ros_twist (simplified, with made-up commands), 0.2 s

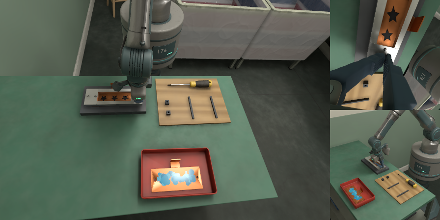R 434 -272 46, -28 11 -95, -88 37 30, 3. Base. Camera 818 -426 604, -41 33 -85, 47 88 11

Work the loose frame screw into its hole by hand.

twist: {linear: {x: 0.000, y: 0.000, z: 0.000}, angular: {x: 0.00, y: 0.00, z: 0.00}}
gripper: {position: 0.006}
cmd_vel: {linear: {x: 0.000, y: 0.000}, angular: {z: 0.00}}
